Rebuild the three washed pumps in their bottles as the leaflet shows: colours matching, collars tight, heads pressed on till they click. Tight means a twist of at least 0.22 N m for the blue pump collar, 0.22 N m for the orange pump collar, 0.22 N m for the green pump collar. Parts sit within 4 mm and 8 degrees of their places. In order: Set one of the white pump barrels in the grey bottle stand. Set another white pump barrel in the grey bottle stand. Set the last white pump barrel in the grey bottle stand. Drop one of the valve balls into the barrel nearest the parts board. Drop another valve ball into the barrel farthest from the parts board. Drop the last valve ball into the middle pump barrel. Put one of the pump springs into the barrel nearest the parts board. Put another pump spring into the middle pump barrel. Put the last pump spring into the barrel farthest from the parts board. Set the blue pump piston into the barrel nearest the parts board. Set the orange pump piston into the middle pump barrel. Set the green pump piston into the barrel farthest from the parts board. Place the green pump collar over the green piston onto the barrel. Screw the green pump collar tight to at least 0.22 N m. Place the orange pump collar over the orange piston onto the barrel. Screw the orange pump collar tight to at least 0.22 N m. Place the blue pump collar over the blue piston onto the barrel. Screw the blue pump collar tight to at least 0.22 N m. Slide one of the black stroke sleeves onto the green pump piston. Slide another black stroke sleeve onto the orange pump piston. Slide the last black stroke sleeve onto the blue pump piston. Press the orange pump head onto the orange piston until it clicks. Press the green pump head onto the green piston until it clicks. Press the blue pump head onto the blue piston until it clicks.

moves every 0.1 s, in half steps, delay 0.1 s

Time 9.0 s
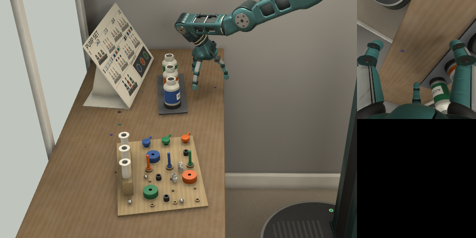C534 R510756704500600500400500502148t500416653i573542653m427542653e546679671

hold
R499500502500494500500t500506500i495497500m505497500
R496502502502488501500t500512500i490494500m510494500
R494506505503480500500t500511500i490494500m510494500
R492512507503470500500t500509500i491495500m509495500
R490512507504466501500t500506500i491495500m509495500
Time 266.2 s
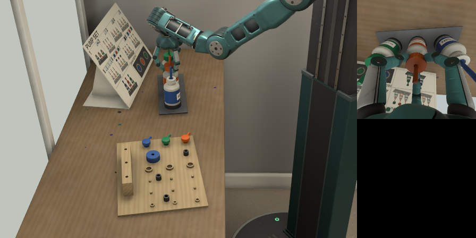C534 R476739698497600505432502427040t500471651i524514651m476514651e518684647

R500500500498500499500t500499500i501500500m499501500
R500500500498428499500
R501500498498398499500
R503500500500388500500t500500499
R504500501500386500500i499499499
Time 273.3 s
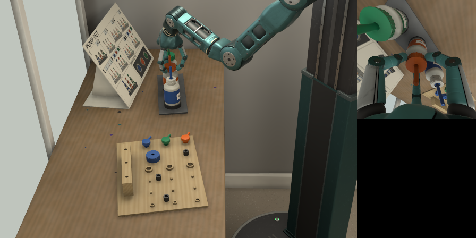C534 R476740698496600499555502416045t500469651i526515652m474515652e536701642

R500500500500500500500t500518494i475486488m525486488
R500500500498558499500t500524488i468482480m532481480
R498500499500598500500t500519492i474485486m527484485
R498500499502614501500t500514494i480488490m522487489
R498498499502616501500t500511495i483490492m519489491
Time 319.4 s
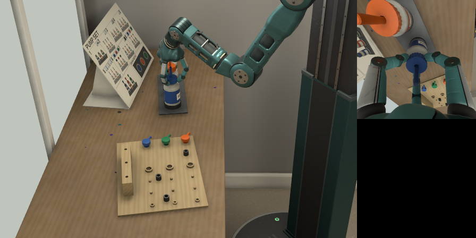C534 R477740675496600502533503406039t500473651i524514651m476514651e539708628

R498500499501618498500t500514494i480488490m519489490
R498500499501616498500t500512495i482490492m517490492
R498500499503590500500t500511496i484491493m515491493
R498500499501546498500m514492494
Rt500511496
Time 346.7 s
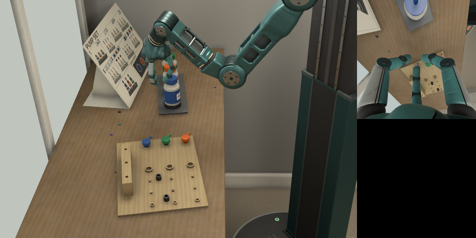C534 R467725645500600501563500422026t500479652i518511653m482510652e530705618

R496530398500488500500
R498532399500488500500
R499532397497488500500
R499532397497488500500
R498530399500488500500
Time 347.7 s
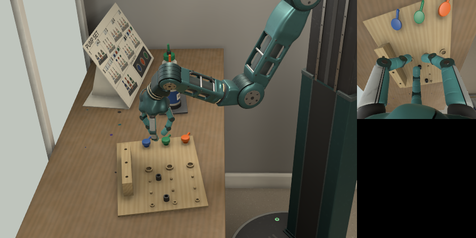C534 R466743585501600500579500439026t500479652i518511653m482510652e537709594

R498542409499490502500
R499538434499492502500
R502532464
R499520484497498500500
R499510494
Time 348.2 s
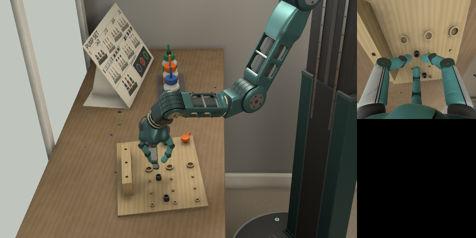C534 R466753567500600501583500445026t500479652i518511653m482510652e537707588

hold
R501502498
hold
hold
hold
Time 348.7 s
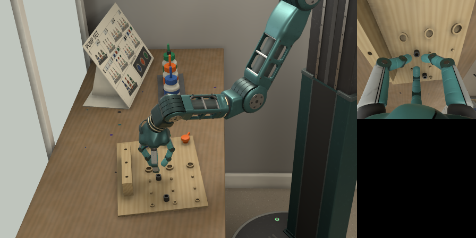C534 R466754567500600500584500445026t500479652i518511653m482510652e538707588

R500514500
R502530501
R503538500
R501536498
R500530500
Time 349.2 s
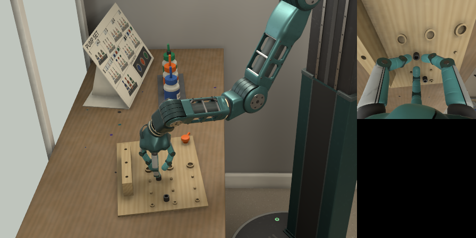C534 R466759567500600500584500445026t500479652i518511653m482510652e538708588

R502520501
R502514501
R500510500
R498506499
hold
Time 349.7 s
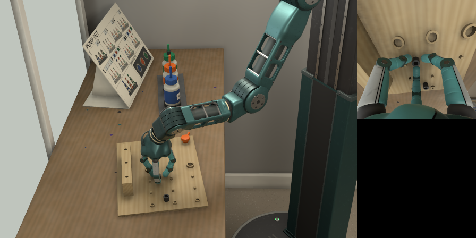C534 R466765567500600500584500445026t500479652i518511653m482510652e539708588

R500500500
Rt500502500i497498500m502499500
Rt500508500i493496500m506496500
Rt500502500i498499499m501499500
Rt500504498i494496497m506497498
Rt500503500i496498500m503498500
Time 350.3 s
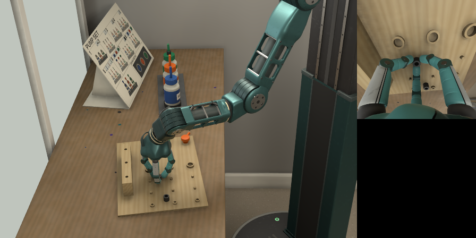C534 R466765567500600500584500445017t500483652i514508652m485509652e539708588

Ri497498501
Rt500499500i499500499m501499499
Rt500503497i495497496m506497496
Rt500506496i491495494m510495494
Rt500507497
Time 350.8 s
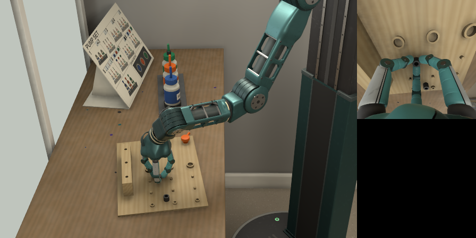C534 R466765567500600500584500445014t500484651i513507651m487508651e539708588

hold
hold
R501478508
R502456521500502500500
R503446547500506500500
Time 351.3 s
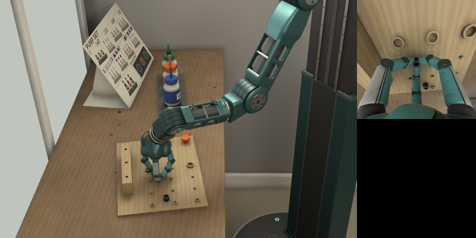C534 R466764567500600500584500445013t500485651i512507651m487507651e539708589

R505448574500508500500
R508454590500510500500
R507458595501512498500
R507462595501512498500
R505464594500512500500
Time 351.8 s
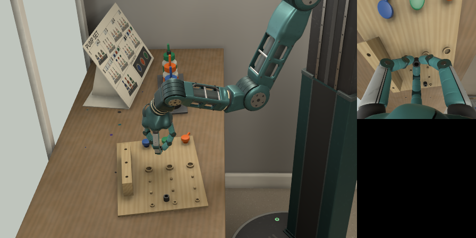C534 R467749590500600500578500438013t500485651i512507651m487507651e541711598

R507464595500512500500
R509462596501512498500
R507462595503512500500
R507462595503512500500
R507464595501510498500
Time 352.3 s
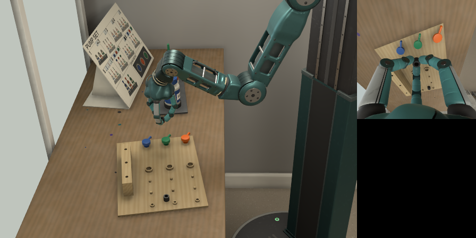C534 R469739616500600500570500429013t500485651i512507651m487507651e540711607

R507464595500510500500
R505464594500512500500
R507464595501512498500
R507462595503512500500
R509464596502512501500
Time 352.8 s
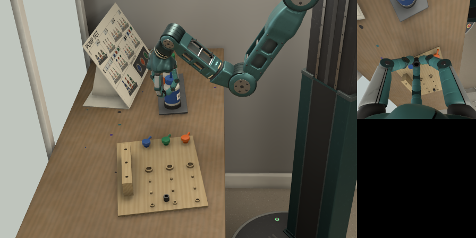C534 R471729642500600500562499422013t500485651i512507651m487507651e535708618

R507464595500512500500
R507464595500512500500
R507464595502512501500
R507464595503512500500
R507464595501510498500i491495495m508496496
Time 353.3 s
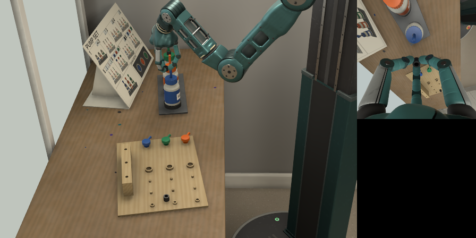C534 R473719669500600500553500415013t500485651i512507651m487507651e529701632

R507464595500510500500
R507468595502512501500
R508476590502512501500
R507492568500508500500
R503508540500506500500
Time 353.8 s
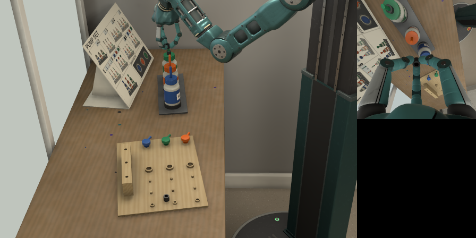C534 R475711692500600500545500410013t500485651i512507651m487507651e526692645

R501510518
R500506507
hold
R500500500502500501500
hold
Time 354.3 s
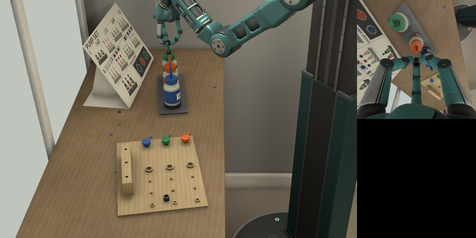C534 R476713698500600500542499409013t500485651i512507651m487507651e526691648

R500500500
hold
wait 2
R503520500
R503538500
R504544498
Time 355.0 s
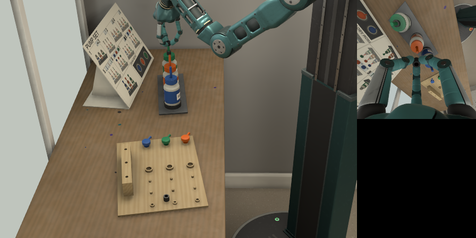C534 R476716698500600500542500409013t500485651i512507651m487507651e527693647

R503538500
R503532500
R500524500
R500514500
hold
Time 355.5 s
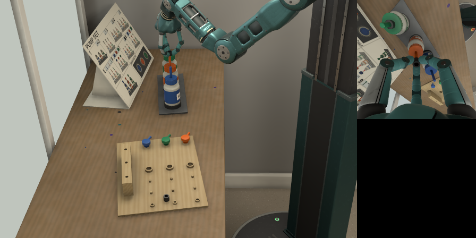C534 R476724698500600500542500409013t500485651i512507651m487507651e530696645

hold
hold
R500520500
R500540500
R500542500
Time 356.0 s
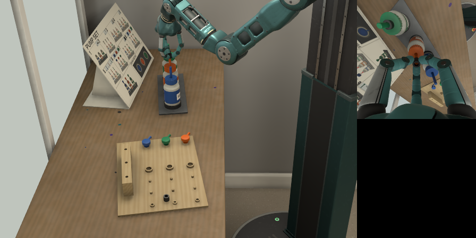C534 R476728698500600500542500409013t500485651i512507651m487507651e530696645

R498534499
R498524499
R500514500
hold
hold
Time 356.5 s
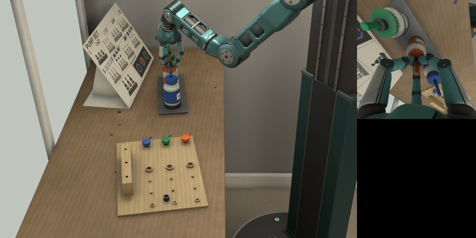C534 R476735698500600500542500409013t500485651i512507651m487507651e532698643

hold
Rt500503499i496497498m504498499
Rt500501500i499500500m501500500
Rt500499500i501500500m499500500
Rt500498500i501501500m499501500
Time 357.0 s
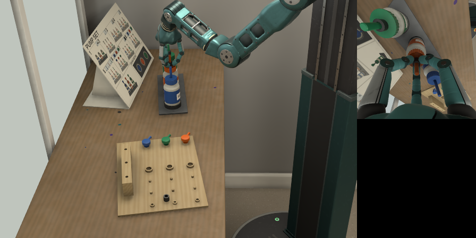C534 R476735698500600500542500409015t500484652i513508652m486508652e532698643

Rt500498499i502501499m498501499
Rt500497500i502501500m498501500
Rt500498500i502501500m498501500
Rt500498501i503502501m498501501
Rt500498501i503502501m498501501
Rm498501501
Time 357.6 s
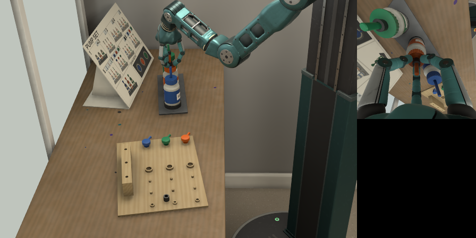C534 R476735698500600500542500409022t500480652i516509652m484510652e532698643

Rt500498500
hold
Rt500499500m498501500
R500488500
R500462500
R499440492
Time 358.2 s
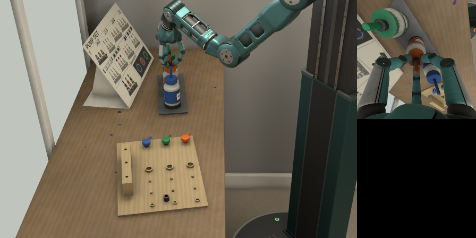C534 R476731698500600500542500409026t500478652i518510652m481511652e531698644

R498428476500498500500
R497440450501494498500
R498466419501490498500m501500500
R496488398498488499500
R495498392498488499500
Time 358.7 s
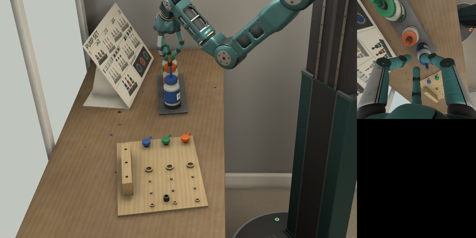C534 R475719682500600501548501412026t500478652i518510652m481511652e529699637

R495504392500488500500
R497510393500488500500
R497512396498488499500
R497516396498488499500
R496518395498488499500
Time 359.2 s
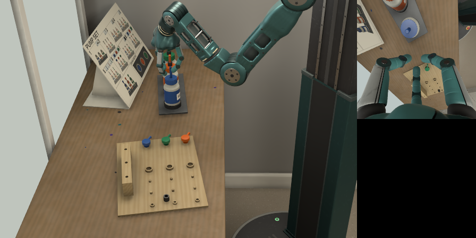C534 R475721652500600501558501418026t500478652i518510652m482511652e533706622

R496520395498488499500
R497524396500488500500
R500526396500488500500
R497524396497488500500
R497524396497488500500
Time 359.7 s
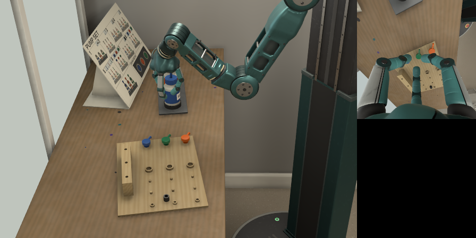C534 R474727623500600501567501426026t500478652i518510652m482511652e538710609

R499526397498488499500
R498526399500488500500
R496526398500488500500
R497526396498488499500
R497526396497488500500
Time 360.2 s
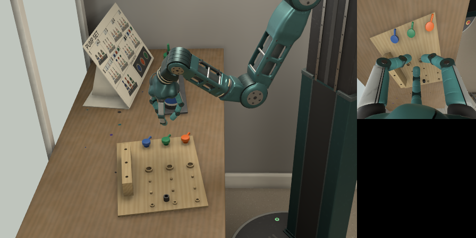C534 R473735595500600501575501434026t500478652i518510652m482511652e541711598

R498526399497488500500
R498526399498488499500
R496526398500488500500
R497528396499488502500
R499528397497488500500
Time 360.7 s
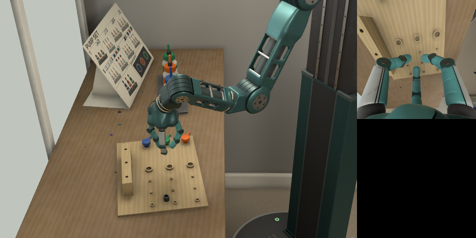C534 R473742566500600501582501443026t500478652i518510652m482511652e540708587

R499532400497488500500
R497536403497488500500
R497536420500490500500
R500534450
R501526476497498500500
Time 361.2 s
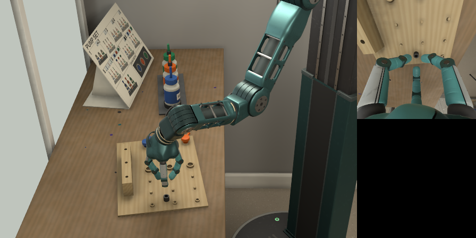C534 R472752544501600501587500451026t500478652i518510652m482511652e537703576

R500514490
R499506494
hold
R500500500
hold
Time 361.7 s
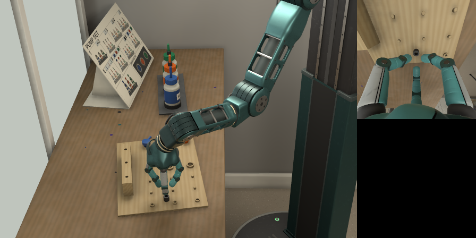C534 R472754542500600500587500451026t500478652i518510652m482511652e537703576

hold
hold
R500516503
R499532504
R499538504
R500536503
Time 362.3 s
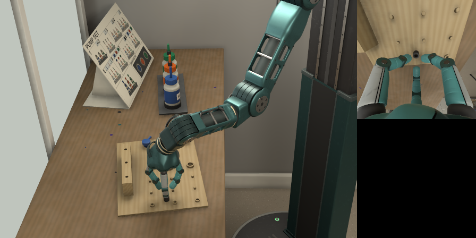C534 R472757542500600500587500451026t500478652i518510652m482511652e538703576

R500528500
R500520500
R500514500
R500512500
hold
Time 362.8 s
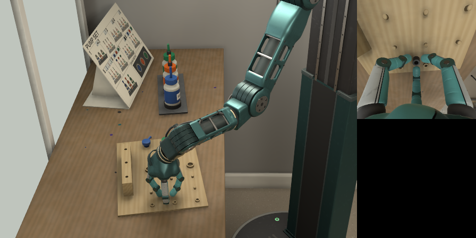C534 R472765543500600500587500451026t500478652i518510652m482511652e538703577

hold
Rt500502500i498499500m502499500
Rt500508500i493496500m507496500
Rt500505500i498499500m503499500
Rt500504499i495497498m505497498
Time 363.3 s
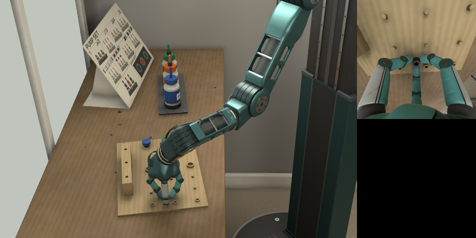C534 R472765543500600500587500451016t500484652i514508652m486508653e538703577

Rt500506497i491495495m509495495
Rt500508496i489493494m511494494
Ri490494495m510494495
Rm509495496
hold
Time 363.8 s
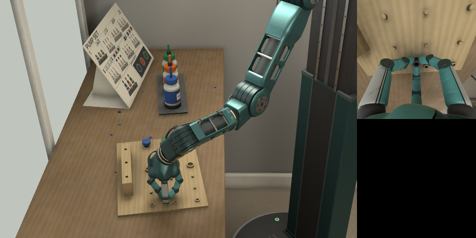C534 R472765543500600500587500451013t500485651i513507651m488507651e538703577

hold
R501478508
R502456521
R501448548500504500500
R501448576500508500500
